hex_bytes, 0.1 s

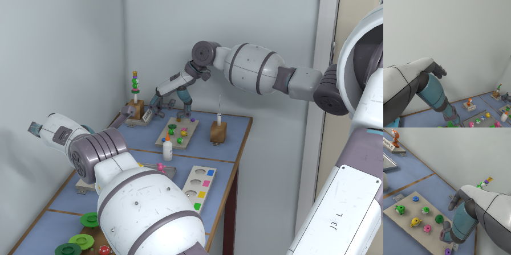R -53 924 1907, 0 100 1, -100 0 4, 21, tips 24 29 134, 25 88 135, 8 54 93. L -232 636 1187, 6 63 77, 90 29 -31, 119, tips 21 13 152, 30 -130 154, 6 -130 154. Base. Camera 1762, 1 45 89, 100 -2 0

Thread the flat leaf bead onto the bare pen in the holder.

8047FF80F800800800D30800800800800800800800800800800800800800800800000800800800800800800800800800800800800
